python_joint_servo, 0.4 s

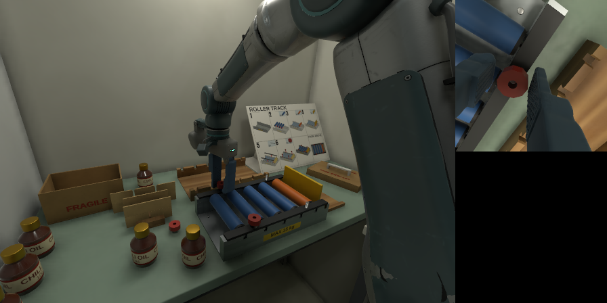R joints 3 19 99 0 61 73, 550 -29 72, 0 -1 -100, 97 25 0, 38. Torso joints 22. Base. Camera 60 212 377, 82 -46 -34, -48 -88 3
arm.servo_j([0.054, 0.336, 1.736, -0.006, 1.066, 1.271])
arm.gripper.move(0.038)
torso.move(0.022)
base.move(0.000, 0.000, 0.000)

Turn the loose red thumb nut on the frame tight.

arm.servo_j([0.034, 0.308, 1.777, -0.005, 1.050, 0.330])
